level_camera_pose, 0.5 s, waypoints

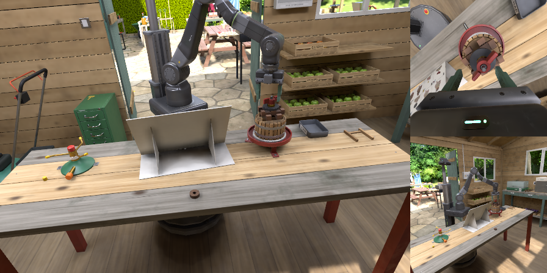R 252 415 1038, -1 100 0, 91 1 -41, 78. Base. Camera 663, -3 50 87, 100 7 0
R563604509499600500591501459078 B500500500

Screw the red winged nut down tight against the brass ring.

R567607511500600500591500459055
